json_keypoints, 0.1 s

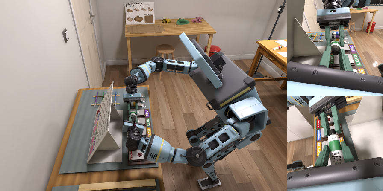R 641 -18 142, 10 78 -62, 99 -13 0, 33. L 649 33 150, -13 -97 -21, -94 19 -29, 23. Base. Camera 736 840 972, -15 -77 -63, -98 20 -1
{"right": {"points": [629.0, -112.0, 216.0, 615.0, -14.8, 142.1, 667.2, -21.6, 142.0]}, "left": {"points": [664.0, 148.8, 174.8, 628.4, 36.6, 143.4, 668.8, 28.5, 156.0]}, "base": [0.0, 0.0, 0.000]}

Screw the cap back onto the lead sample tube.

{"right": {"points": [629.0, -112.0, 216.2, 615.7, -14.9, 142.4, 666.4, -21.5, 142.3]}, "left": {"points": [664.1, 148.6, 174.1, 627.6, 34.0, 154.0, 669.6, 30.2, 145.4]}}
